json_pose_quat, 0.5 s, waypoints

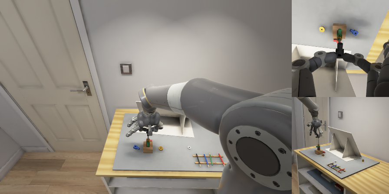R 476 229 1004, 16 5 -99, -15 99 2, 13, tips 0 -21 159, 30 110 168, 0 15 161, -30 110 167. Base. Camera 26 170 1573, 80 12 -59, 16 -99 0
{"arm": {"position": [0.476, 0.229, 1.004], "rotation": [0.084, -0.076, 0.993, 0.018], "gripper": 0.013, "thumb": [0.000, -0.021, 0.159], "index": [0.030, 0.110, 0.168], "middle": [0.000, 0.015, 0.161], "ring": [-0.030, 0.110, 0.167]}, "base": [0.000, 0.000, 0.000]}

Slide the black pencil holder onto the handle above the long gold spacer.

{"arm": {"position": [0.477, 0.229, 0.977], "rotation": [0.088, -0.072, 0.993, 0.018], "gripper": 0.000, "thumb": [0.000, -0.018, 0.157], "index": [0.030, 0.109, 0.168], "middle": [0.000, 0.010, 0.158], "ring": [-0.030, 0.112, 0.167]}, "base": [0.000, 0.000, 0.001]}
